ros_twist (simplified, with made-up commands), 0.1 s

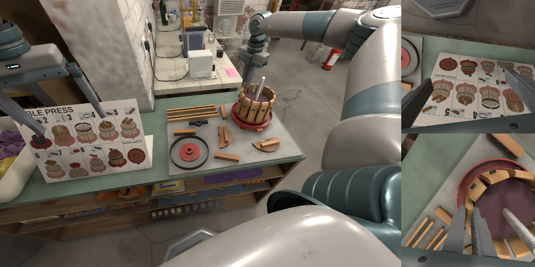R 637 -540 185, 0 0 -100, -97 -24 0, 11. L 520 143 334, 0 0 -100, 0 100 0, 128. Base. Camera 125 -35 610, 58 -28 -76, -44 -90 0

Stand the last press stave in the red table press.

right_twist: {linear: {x: -0.002, y: 0.002, z: -0.024}, angular: {x: 0.00, y: 0.00, z: 0.00}}
right_gripper: {position: 0.000}
left_twist: {linear: {x: 0.000, y: 0.000, z: 0.000}, angular: {x: 0.00, y: 0.00, z: 0.00}}
left_gripper: {position: 0.128}
cmd_vel: {linear: {x: 0.000, y: 0.000}, angular: {z: 0.00}}
